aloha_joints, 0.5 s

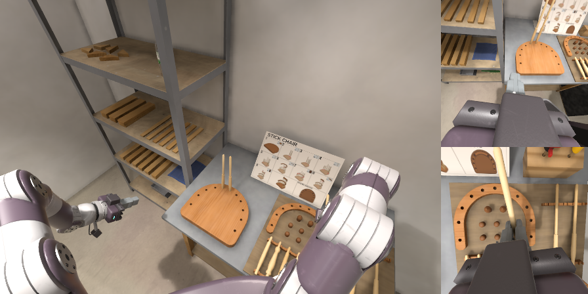R joints 55 41 45 84 1 -15 -21, 315 -548 943, 24 -34 -91, -58 -80 15, 10. L joints 28 43 27 93 -93 -54 19, 511 223 1074, 50 -65 -57, -81 -59 -3, 0. Torso joints 889. Base. Camera 23 -19 1770, 71 -16 -69, -22 -98 0
[0.489, 0.748, 0.469, 1.622, -1.625, -0.944, 0.332, 0.00, 0.952, 0.716, 0.790, 1.462, 0.019, -0.260, -0.374, 0.10, 0.889, 0.000, 0.000, 0.000]

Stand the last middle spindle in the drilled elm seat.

[0.490, 0.748, 0.468, 1.621, -1.625, -0.945, 0.333, 0.00, 0.873, 0.646, 0.843, 1.523, -0.016, -0.410, -0.313, 0.00, 0.889, 0.000, 0.000, 0.000]
